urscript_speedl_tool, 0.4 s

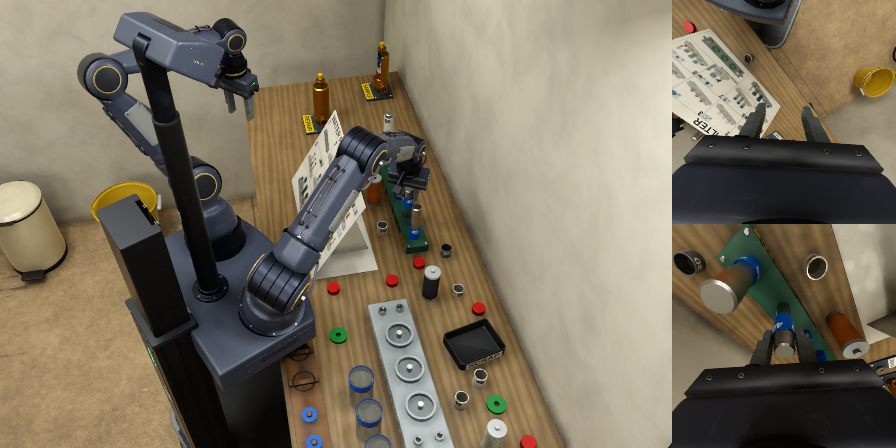R 189 1298 1329, 7 98 20, -94 0 34, 31. L -272 1021 1373, 0 100 0, -84 0 55, 52. Base. Camera 1416, -1 73 68, 100 2 0

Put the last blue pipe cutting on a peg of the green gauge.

speedl(in_tool([0.018, 0.000, 0.091, 0.00, 0.00, 0.00]), a=5) # right
rq_move(255) # right
speedl(in_tool([0.000, 0.000, 0.000, 0.00, 0.00, 0.00]), a=5) # left
rq_move(135) # left
set_base([0.000, 0.000, 0.000])
